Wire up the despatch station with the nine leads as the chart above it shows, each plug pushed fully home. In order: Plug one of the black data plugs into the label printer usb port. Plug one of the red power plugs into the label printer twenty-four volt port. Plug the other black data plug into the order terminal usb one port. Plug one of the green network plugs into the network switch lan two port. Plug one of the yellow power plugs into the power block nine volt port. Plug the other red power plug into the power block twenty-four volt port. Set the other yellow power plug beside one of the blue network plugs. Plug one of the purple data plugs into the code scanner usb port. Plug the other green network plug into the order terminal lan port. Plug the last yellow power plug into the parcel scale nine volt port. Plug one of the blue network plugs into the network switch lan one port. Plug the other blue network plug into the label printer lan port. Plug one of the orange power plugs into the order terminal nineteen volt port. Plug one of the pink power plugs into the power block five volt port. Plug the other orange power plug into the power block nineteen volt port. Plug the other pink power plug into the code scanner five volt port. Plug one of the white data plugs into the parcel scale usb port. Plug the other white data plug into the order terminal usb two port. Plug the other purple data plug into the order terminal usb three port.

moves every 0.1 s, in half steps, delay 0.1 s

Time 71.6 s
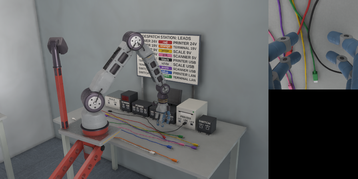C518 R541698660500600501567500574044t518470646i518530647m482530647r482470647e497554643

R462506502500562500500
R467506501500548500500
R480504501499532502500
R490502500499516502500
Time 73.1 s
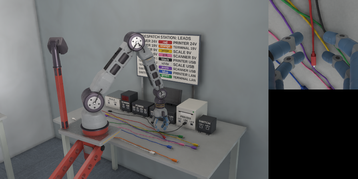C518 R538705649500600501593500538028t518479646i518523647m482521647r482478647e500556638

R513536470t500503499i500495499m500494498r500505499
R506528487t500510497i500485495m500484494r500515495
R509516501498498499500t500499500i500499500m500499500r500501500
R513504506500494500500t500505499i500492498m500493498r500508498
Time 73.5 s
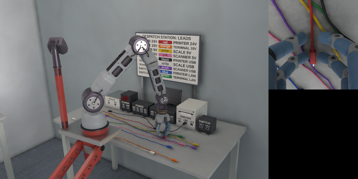C518 R540711645500600500592500538011t518485645i518513644m482511644r482487644e506560637

R516500509500492500500t500496502i500506503m500508503r500493503
R515500506500494500500i500505502r500495502
R508504503500496500500m500507502r500493502
R497506500500498500500r500498500
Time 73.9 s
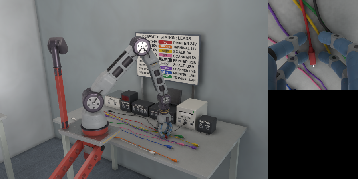C518 R543711646500600500591500542019t518482647i518517646m482517646r482483647e506561638

R492508497m500501500
R492508497
hold
hold
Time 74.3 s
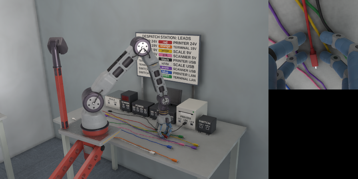C518 R542712646500600500591499542021t518482647i518519647m482519646r482482646e507562638

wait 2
R497504498500484500500t500504500i500496500m500497500r500503500
R495504494500472500500t500505500i500495500m500495500r500504500
R496504495499478502500t500505500i500495500r500504500
Rt500505500i500495500m500495500r500504500
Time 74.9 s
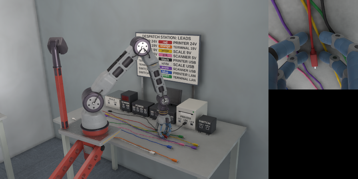C518 R541712646501600501586499551015t518485646i518516647m482516646r482484646e507561637

Rt500505500i500495500m500495500r500504500
Rt500505500i500495500r500504500
Rt500505500i500495500m500501500r500499500
Rt500505500i500495500m500501500r500499500
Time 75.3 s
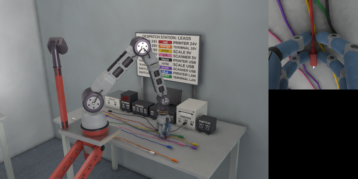C518 R541712645500600500584500554003t518492647i518511647m482513647r482487647e507561637

Rt500505500i500495500
Rt500506500i500494500
Rt500503498i500496498m500498499r500502499
Rt500512494i500483492m500485494r500515494
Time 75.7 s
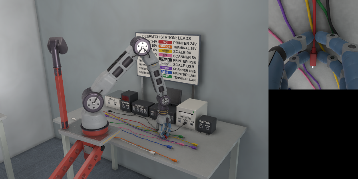C518 R541712645500600500584500554001t518494648i518511648m482513647r482486647e507561637

Rt500520488i500472484m500474487r500526487
Rt500525485i500465479m500468482r500532482
hold
Rt500524486r500530483
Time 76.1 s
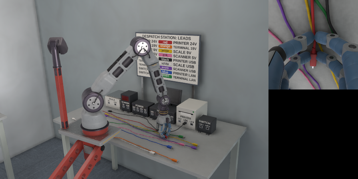C518 R541712645500600500584500554000t518495647i518510647m482511646r482489645e507562637

hold
R498494499
R498476499
R502450501500494500500
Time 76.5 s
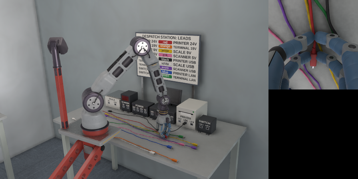C518 R541710645500600500584500554000t518495647i518510647m482511646r482489645e506560637

R507424505500484500500
R510428510500468500500
R517456517500450500500
R522484521500438500500
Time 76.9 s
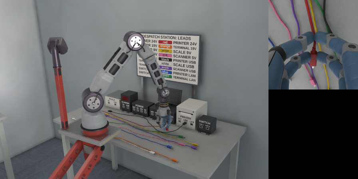C518 R543697647500600500570500572000t519495647i518509647m482511646r482489645e497553636

R521494519500434500500
R521494519500434500500
R521494522500434500500
R522494521500434500500
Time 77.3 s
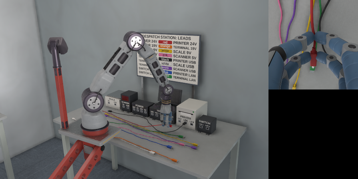C518 R548696652500600500528500596000t519495647i518509647m482511646r482489645e498554638

R521494519500434500500
R522494521500436500500
R519494521500436500500
R521494519500434500500
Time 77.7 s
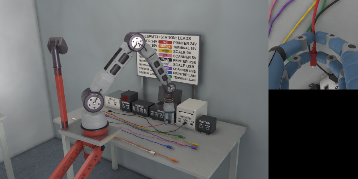C518 R552694656500600500481500598000t519495647i518509647m482511646r482489645e499555640

R521494519500434500500
R522496521500434500500
R523496523500434500500
R525512527500442500500
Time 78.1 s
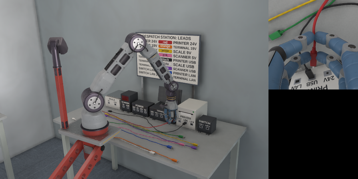C518 R557693660500600500437500578000t519495647i518509647m482511646r482489645e501557642

R531536536500456500500
R531550536500472500500
R524548529500486500500
R515532518
